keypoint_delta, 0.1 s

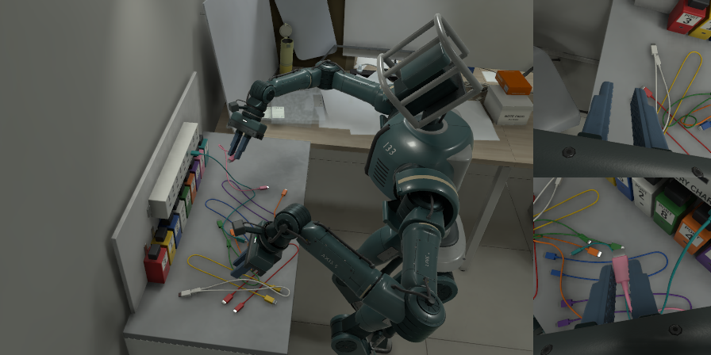R -82 961 1227, -40 77 -50, -77 0 63, 15. L -50 914 741, -56 82 7, 13 0 99, 20. Base. Camera 1175, 1 65 76, 100 -2 0

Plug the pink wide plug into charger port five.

R500491483467498523495498509 L500500500 B500500500
